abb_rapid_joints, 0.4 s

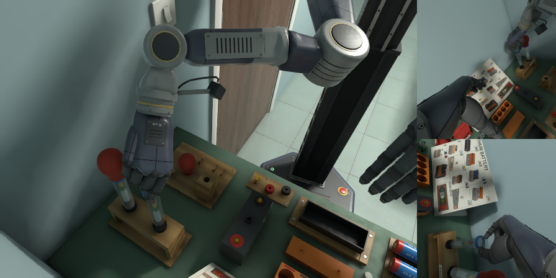R joints -9 76 77 67 -34 -77 -95, 654 -387 1076, 20 -28 -94, 85 52 3, 11, tips 16 30 125, 15 66 125, 7 45 63, -10 43 56, -22 42 51. L joints 9 63 -41 92 42 -90 21, 540 -26 1182, 3 -16 -99, -85 52 -11, 96, tips 15 12 123, 21 -106 124, 4 -106 125, -13 -107 122, -28 -104 102. Torso joints 690. Base. Camera 871 -189 1524, -61 -23 -76, -37 93 1
T_ROB_R: MoveAbsJ [-9.2,76.3,76.8,66.9,-33.6,-76.5,-95.4], vmax, fine, tool0;
T_ROB_R: g_MoveTo 10.8;
T_ROB_R: Set_thumb [15.9,29.8,124.5];
T_ROB_R: Set_index [15.2,65.9,125.3];
T_ROB_R: Set_middle [6.9,45.2,63.0];
T_ROB_R: Set_ring [-10.4,43.1,56.1];
T_ROB_R: Set_little [-22.3,42.2,51.1];
T_ROB_L: MoveAbsJ [8.7,62.9,-41.2,91.7,42.1,-90.3,21.4], vmax, fine, tool0;
T_ROB_L: g_MoveTo 96.0;
T_ROB_L: Set_thumb [15.0,12.0,123.1];
T_ROB_L: Set_index [21.1,-105.6,124.2];
T_ROB_L: Set_middle [4.0,-106.2,125.3];
T_ROB_L: Set_ring [-12.6,-106.9,121.5];
T_ROB_L: Set_little [-28.1,-104.4,102.2];
Set_torso [690.2];
Set_base [0.0,0.0,0.0];

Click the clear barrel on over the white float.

T_ROB_R: MoveAbsJ [-9.3,74.6,77.1,66.4,-32.4,-74.8,-96.0], vmax, fine, tool0;
T_ROB_R: g_MoveTo 0.0;
T_ROB_R: Set_thumb [17.1,43.9,120.5];
T_ROB_R: Set_index [17.1,52.2,121.3];
T_ROB_R: Set_ring [-10.7,42.7,55.6];
T_ROB_R: Set_little [-21.9,42.2,51.2];
Set_base [0.1,0.1,0.0];
